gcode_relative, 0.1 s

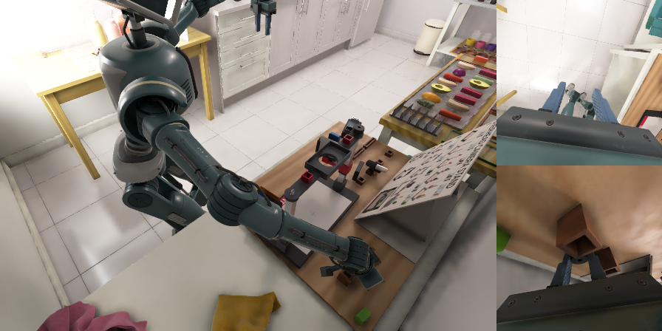R 544 -600 791, 50 6 -86, -13 99 0, 29. L 498 385 1102, 1 0 -100, 47 -88 1, 50. Base. Camera 147 -840 1544, 16 68 -71, 97 -23 0

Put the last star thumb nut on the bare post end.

T1 G91 G1 X-0.9 Y-1.2 Z6.8 A0.0 B0.0 C0.0 S19.4
